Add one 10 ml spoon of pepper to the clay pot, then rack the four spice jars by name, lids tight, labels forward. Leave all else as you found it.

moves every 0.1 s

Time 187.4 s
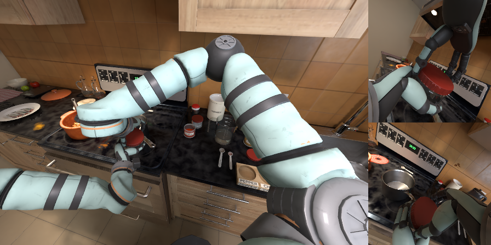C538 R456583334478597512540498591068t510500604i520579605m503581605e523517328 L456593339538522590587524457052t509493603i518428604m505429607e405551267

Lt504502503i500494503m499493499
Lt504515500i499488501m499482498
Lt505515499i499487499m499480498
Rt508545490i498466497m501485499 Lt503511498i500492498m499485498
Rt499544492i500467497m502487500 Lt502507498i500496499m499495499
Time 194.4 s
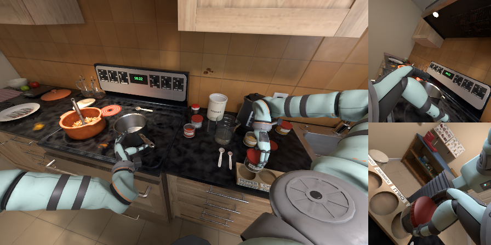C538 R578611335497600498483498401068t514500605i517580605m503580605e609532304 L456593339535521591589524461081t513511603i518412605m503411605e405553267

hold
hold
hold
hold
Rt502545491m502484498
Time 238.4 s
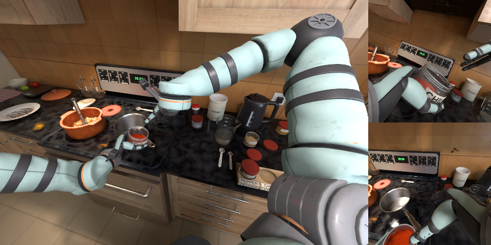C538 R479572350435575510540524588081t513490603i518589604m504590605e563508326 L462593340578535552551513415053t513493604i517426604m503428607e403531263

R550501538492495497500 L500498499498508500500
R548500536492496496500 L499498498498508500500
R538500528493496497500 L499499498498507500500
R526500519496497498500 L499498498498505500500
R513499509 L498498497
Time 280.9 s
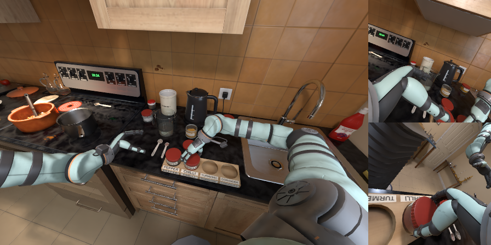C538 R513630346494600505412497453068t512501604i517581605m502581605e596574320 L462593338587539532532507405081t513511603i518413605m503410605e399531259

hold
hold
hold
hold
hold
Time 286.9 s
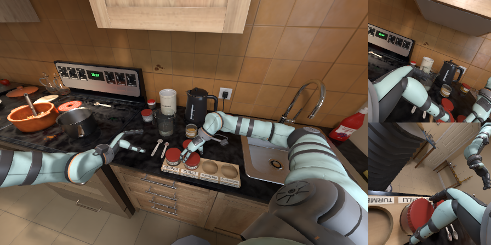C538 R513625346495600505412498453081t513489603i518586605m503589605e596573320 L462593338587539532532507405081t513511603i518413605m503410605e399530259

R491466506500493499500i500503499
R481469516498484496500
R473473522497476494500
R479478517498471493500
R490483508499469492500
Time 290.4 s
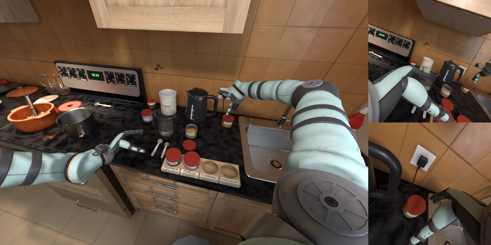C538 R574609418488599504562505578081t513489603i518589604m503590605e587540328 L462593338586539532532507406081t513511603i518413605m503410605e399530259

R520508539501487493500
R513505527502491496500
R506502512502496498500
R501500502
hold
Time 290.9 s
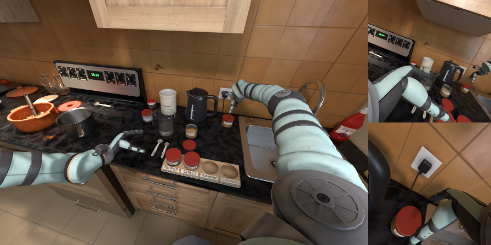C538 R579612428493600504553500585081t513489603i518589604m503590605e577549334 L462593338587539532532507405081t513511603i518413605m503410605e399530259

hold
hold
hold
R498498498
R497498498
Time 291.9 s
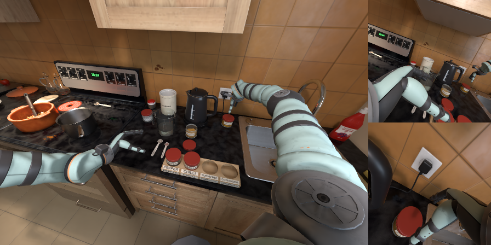C538 R579612429493600504553500585081t513489603i518589604m503590605e577549334 L462593338587539532532507405081t513511603i518413605m503410605e399530259

hold
hold
hold
hold
hold
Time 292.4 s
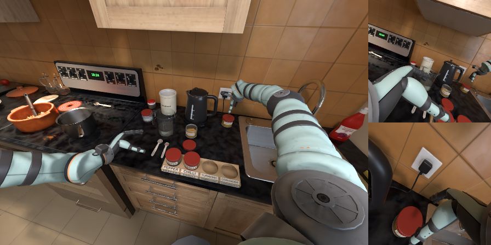C538 R579612429493600504553500585081t513489603i518589604m503590605e577549334 L462593338587539532532507405081t513511603i518413605m503410605e399530259

hold
hold
hold
hold
hold
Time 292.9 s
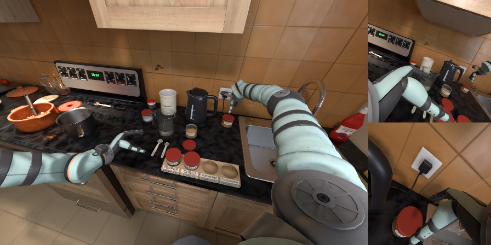C538 R579612429493600504553500585081t513489603i518589604m503590605e577549334 L462593338587539532532507405081t513511603i518413605m503410605e399530259

hold
hold
hold
hold
hold
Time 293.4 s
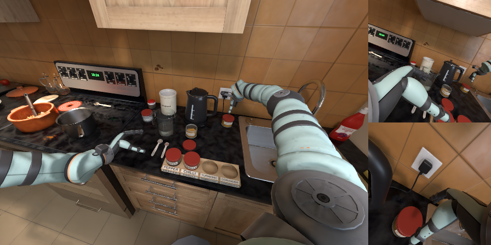C538 R579612429493600504553500585081t513489603i518589604m503590605e577549334 L462593338587539532532507405081t513511603i518413605m503410605e399530259

hold
hold
hold
hold
hold
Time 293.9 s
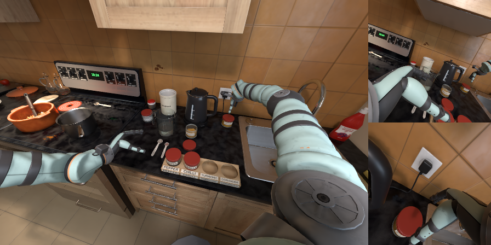C538 R579612429493600504553500585081t513489603i518589604m503590605e577549334 L462593338587539532532507405081t513511603i518413605m503410605e399530259

hold
hold
hold
hold
hold
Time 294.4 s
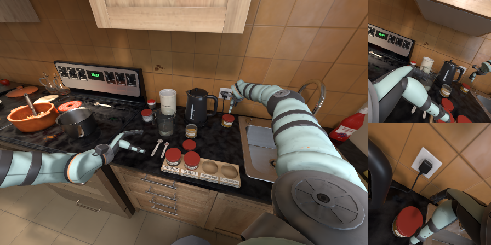C538 R579612429493600504553500585081t513489603i518589604m503590605e577549334 L462593338587539532532507405081t513511603i518413605m503410605e399530259

hold
hold
hold
hold
hold
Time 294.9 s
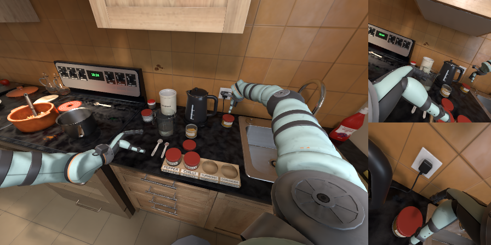C538 R579612429493600504553500585081t513489603i518589604m503590605e577549334 L462593338587539532532507405081t513511603i518413605m503410605e399530259

hold
hold
hold
hold
hold
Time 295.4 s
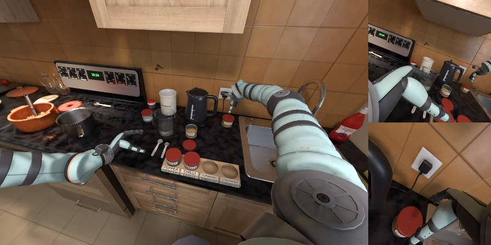C538 R579612429493600504553500585081t513489603i518589604m503590605e577549334 L462593338587539532532507405081t513511603i518413605m503410605e399530259

hold
hold
hold
hold
hold
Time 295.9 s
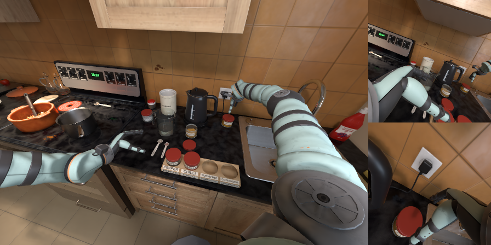C538 R579612429493600504553500585081t513489603i518589604m503590605e577549334 L462593338587539532532507405081t513511603i518413605m503410605e399530259

hold
hold
hold
hold
hold
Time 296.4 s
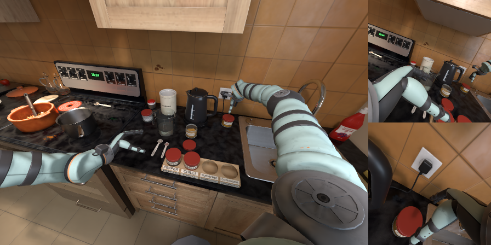C538 R579612429493600504553500585081t513489603i518589604m503590605e577549334 L462593338587539532532507405081t513511603i518413605m503410605e399530259

hold
hold
hold
hold
hold
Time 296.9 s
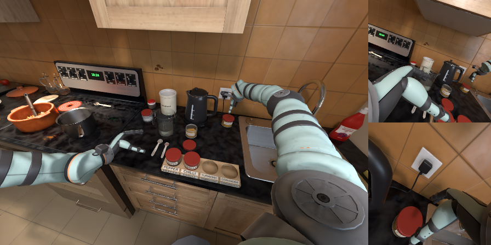C538 R579612429493600504553500585081t513489603i518589604m503590605e577549334 L462593338587539532532507405081t513511603i518413605m503410605e399530259

hold
hold
hold
hold
hold
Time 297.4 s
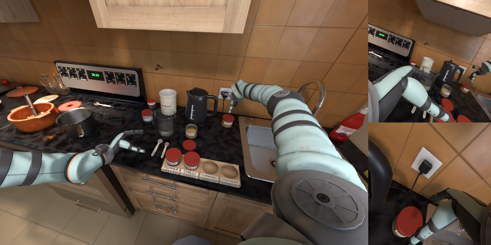C538 R579612429493600504553500585081t513489603i518589604m503590605e577549334 L462593338587539532532507405081t513511603i518413605m503410605e399530259

hold
hold
hold
hold
hold
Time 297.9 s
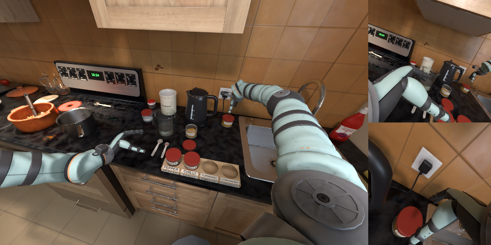C538 R579612429493600504553500585081t513489603i518589604m503590605e577549334 L462593338587539532532507405081t513511603i518413605m503410605e399530259

hold
hold
hold
hold
hold
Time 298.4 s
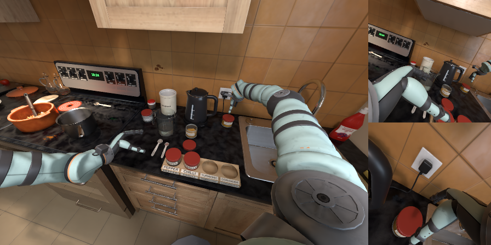C538 R579612429493600504553500585081t513489603i518589604m503590605e577549334 L462593338587539532532507405081t513511603i518413605m503410605e399530259

hold
hold
hold
hold
hold
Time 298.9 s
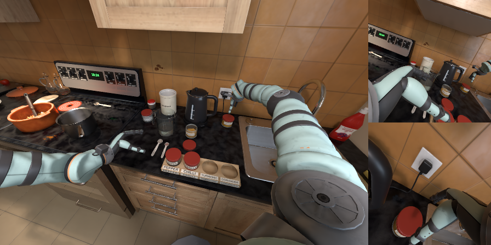C538 R579612429493600504553500585081t513489603i518589604m503590605e577549334 L462593338587539532532507405081t513511603i518413605m503410605e399530259

hold
hold
hold
hold
hold
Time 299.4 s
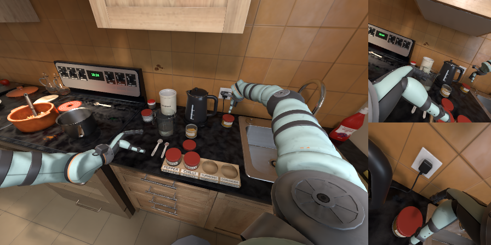C538 R579612429493600504553500585081t513489603i518589604m503590605e577549334 L462593338587539532532507405081t513511603i518413605m503410605e399530259

hold
hold
hold
hold
hold
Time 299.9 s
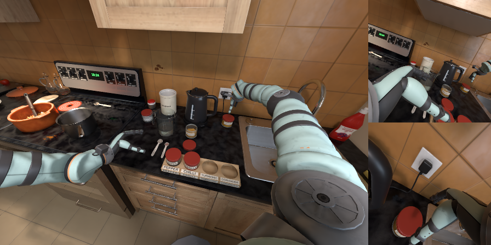C538 R579612429493600504553500585081t513489603i518589604m503590605e577549334 L462593338587539532532507405081t513511603i518413605m503410605e399530259

hold
hold
hold
hold
hold
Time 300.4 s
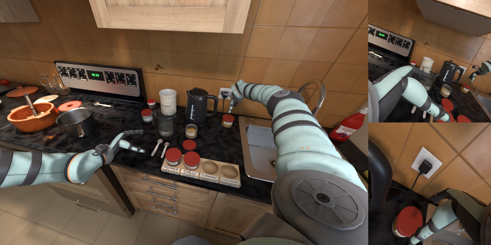C538 R579612429493600504553500585081t513489603i518589604m503590605e577549334 L462593338587539532532507405081t513511603i518413605m503410605e399530259

hold
hold
hold
hold
hold
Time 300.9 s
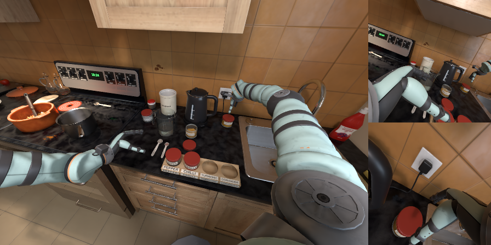C538 R579612429493600504553500585081t513489603i518589604m503590605e577549334 L462593338587539532532507405081t513511603i518413605m503410605e399530259

hold
hold
hold
hold
hold
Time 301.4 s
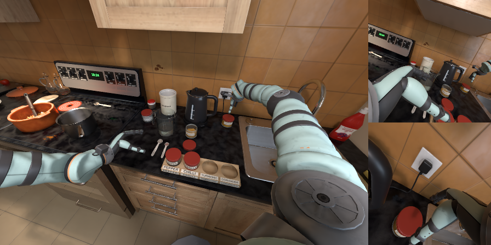C538 R579612429493600504553500585081t513489603i518589604m503590605e577549334 L462593338587539532532507405081t513511603i518413605m503410605e399530259

hold
hold
hold
hold
hold
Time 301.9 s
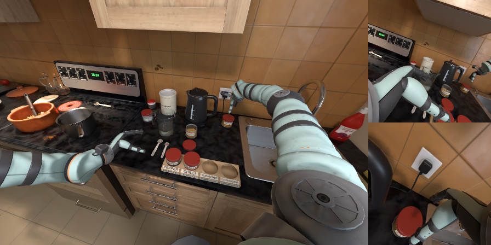C538 R579612429493600504553500585081t513489603i518589604m503590605e577549334 L462593338587539532532507405081t513511603i518413605m503410605e399530259

hold
hold
hold
hold
hold
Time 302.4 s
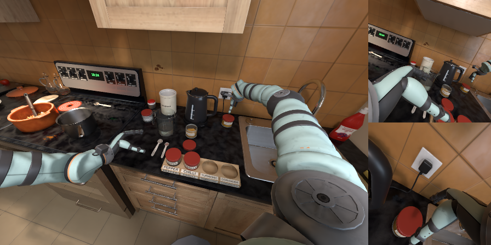C538 R579612429493600504553500585081t513489603i518589604m503590605e577549334 L462593338587539532532507405081t513511603i518413605m503410605e399530259

hold
hold
hold
hold
hold
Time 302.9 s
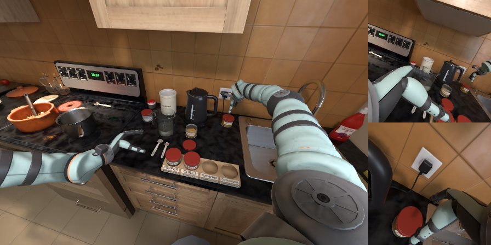C538 R579612429493600504553500585081t513489603i518589604m503590605e577549334 L462593338587539532532507405081t513511603i518413605m503410605e399530259

hold
hold
hold
hold
hold
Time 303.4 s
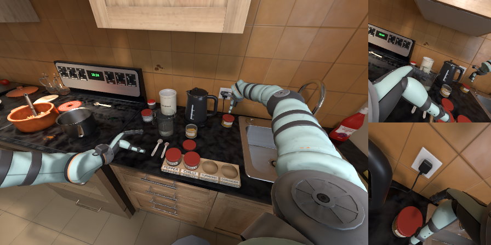C538 R579612429493600504553500585081t513489603i518589604m503590605e577549334 L462593338587539532532507405081t513511603i518413605m503410605e399530259

hold
hold
hold
hold
hold
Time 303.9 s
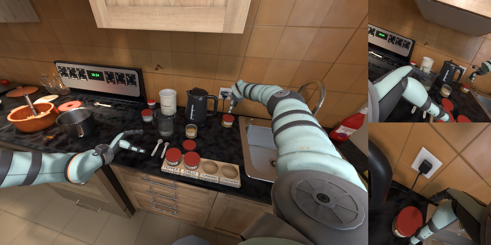C538 R579612429493600504553500585081t513489603i518589604m503590605e577549334 L462593338587539532532507405081t513511603i518413605m503410605e399530259

hold
hold
hold
hold
hold
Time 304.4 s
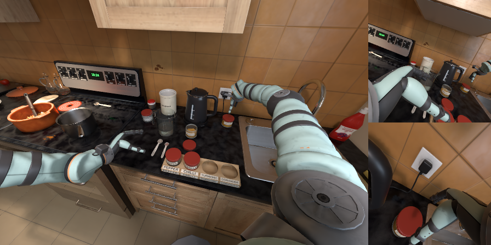C538 R579612429493600504553500585081t513489603i518589604m503590605e577549334 L462593338587539532532507405081t513511603i518413605m503410605e399530259

hold
hold
R499507499501499501500
R499517500
R498525500501499501500
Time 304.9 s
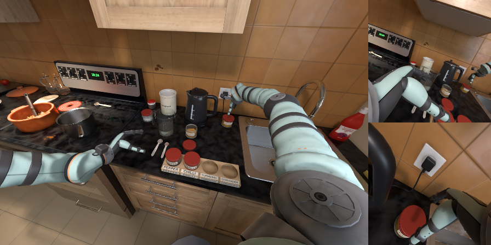C538 R578617429492600505552500585081t513489603i518589604m503590605e576552335 L462593338587539532532507405081t513511603i518413605m503410605e399530259

R498528499501499501500
R498525499
R498520499
R497513498
R498507497
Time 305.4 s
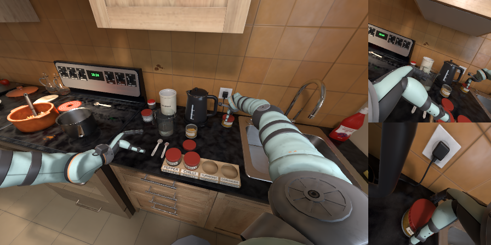C538 R577630430491599505552500586081t513489603i518589604m503590605e571563336 L462593338587539532532507405081t513511603i518413605m503410605e399530259

R499503497
hold
hold
hold
hold
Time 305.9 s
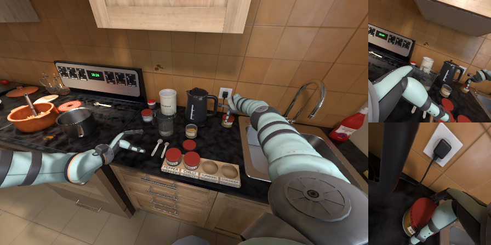C538 R577631430491599505552500586081t513489603i518589604m503590605e570564336 L462593338587539532532507405081t513511603i518413605m503410605e399530259

hold
R500496497
hold
R499496497
R499497497
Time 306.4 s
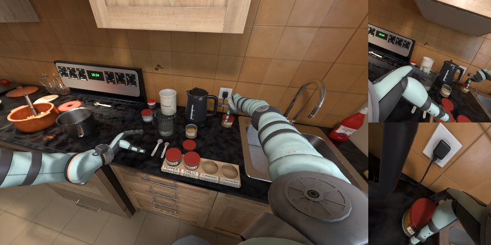C538 R577630430491599505552500586081t513489603i518589604m503590605e570564336 L462593338587539532532507405081t513511603i518413605m503410605e399530259

hold
hold
hold
hold
hold
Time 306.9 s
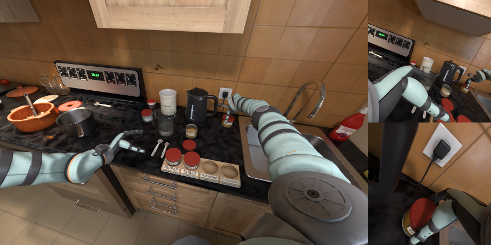C538 R577630430491599505552500586081t513489603i518589604m503590605e570564336 L462593338587539532532507405081t513511603i518413605m503410605e399530259

hold
hold
hold
hold
hold
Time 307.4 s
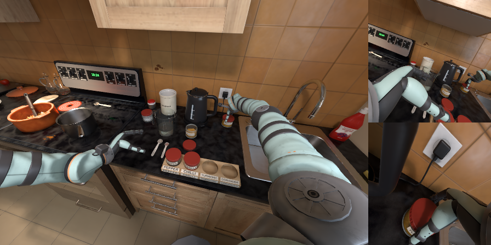C538 R577630430491599505552500586081t513489603i518589604m503590605e570564336 L462593338587539532532507405081t513511603i518413605m503410605e399530259

hold
hold
hold
hold
hold
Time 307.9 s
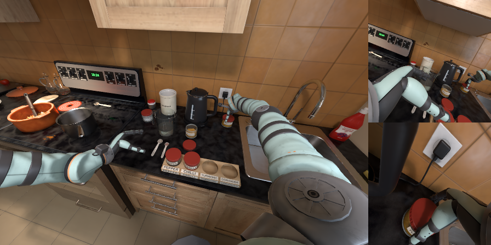C538 R577630430491599505552500586081t513489603i518589604m503590605e570564336 L462593338587539532532507405081t513511603i518413605m503410605e399530259

hold
hold
hold
hold
hold
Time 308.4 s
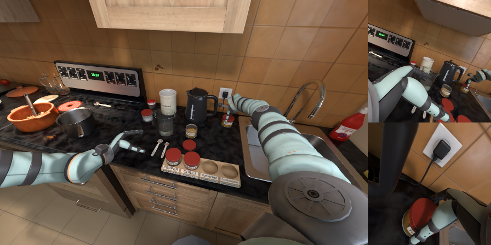C538 R577630430491599505552500586081t513489603i518589604m503590605e570564336 L462593338587539532532507405081t513511603i518413605m503410605e399530259

hold
hold
hold
hold
hold
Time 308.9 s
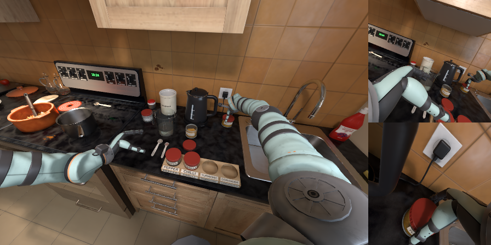C538 R577630430491599505552500586081t513489603i518589604m503590605e570564336 L462593338587539532532507405081t513511603i518413605m503410605e399530259

hold
hold
hold
hold
hold
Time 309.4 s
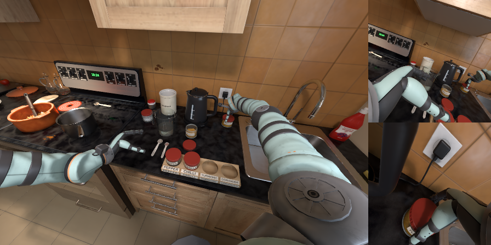C538 R577630430491599505552500586081t513489603i518589604m503590605e570564336 L462593338587539532532507405081t513511603i518413605m503410605e399530259

hold
hold
hold
R499498497
R499499497
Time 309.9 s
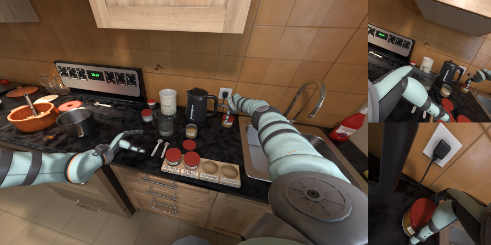C538 R577630430491599505552500586081t513489603i518589604m503590605e570564336 L462593338587539532532507405081t513511603i518413605m503410605e399530259

hold
hold
hold
hold
hold
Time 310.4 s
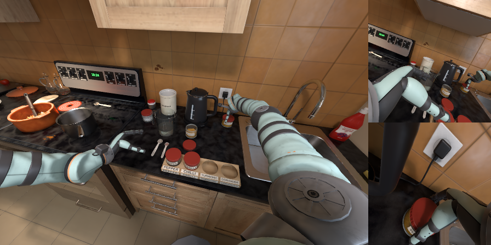C538 R577631430491599505552500586081t513489603i518589604m503590605e570564336 L462593338587539532532507405081t513511603i518413605m503410605e399530259

hold
hold
hold
hold
hold
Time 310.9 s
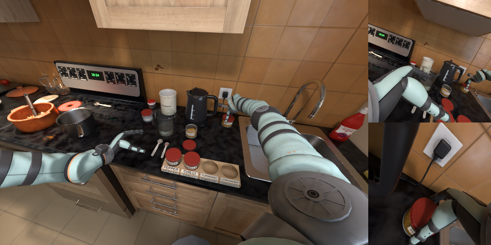C538 R577631430491599505552500586081t513489603i518589604m503590605e570564336 L462593338587539532532507405081t513511603i518413605m503410605e399530259

Rt500504501i500495501m500495500
Rt500505501i500495501m500494500
Ri500495500m500494500
Rt500507500i500504499m500494500
Rt500502500m500494500
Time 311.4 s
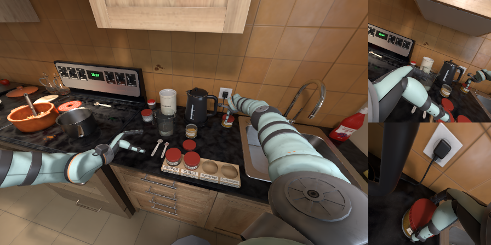C538 R577630430491599505552500586075t513495604i517584606m503581605e570564336 L462593338587539532532507405081t513511603i518413605m503410605e399530259

R500498497m500494501
Rt500507501i500499500m500498500
Rt500525501i500487503m500494500
Rt501541497i499476503m500488499
Rt502545493i499473502m501482499
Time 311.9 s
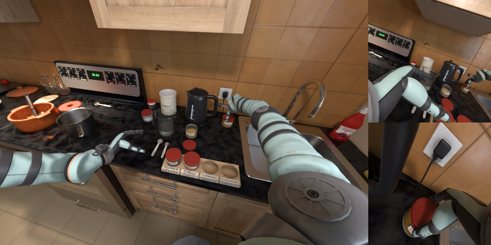C538 R577630430491599506552500586069t513500605i518582606m503581605e570564336 L462593338587538532532507405081t513511603i518413605m503410605e399530259

R500495497
R501488496t502543492i499473501m501480498
R501479494
R500469488500501500500
R496465479500504500500
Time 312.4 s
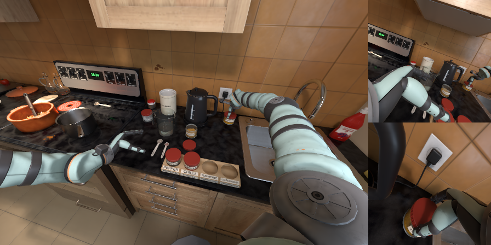C538 R578621427491599506553500585068t514501605i518582606m503581605e577555334 L462593338587539532532507405081t513511603i518413605m503410605e399530258

R490472466500509500500
R484482456500513500500
R480489453499515500500
R478493452499514500500e510480490
R477494452499513500500
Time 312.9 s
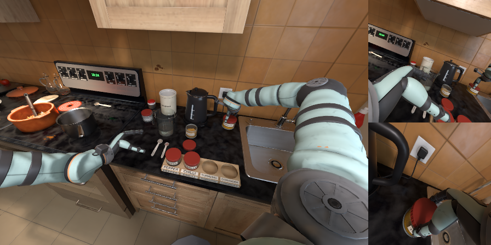C538 R568614404493599508572499570068t514501605i518582606m503581605e589538327 L462593338587538532532507405081t513511603i518413605m503410605e399530259

R477495451499511501500
R476496451499508501500
R476496452499505500500
R476497453
R475499453
